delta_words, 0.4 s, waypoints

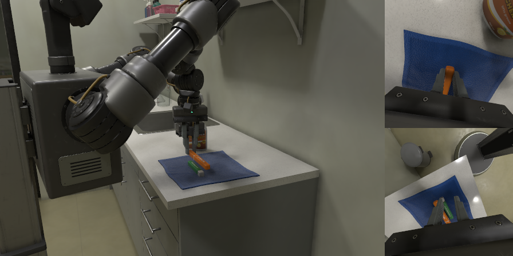R -12 320 1005, 0 100 0, -99 0 -17, 26. L -14 430 1223, 1 100 0, 93 -1 37, 19. Base. Camera 1392, 0 26 97, 100 2 0

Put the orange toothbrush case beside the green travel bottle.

R left 12 down 23 near 2 cw 41 L right 1 down 9 close 8 B500500500
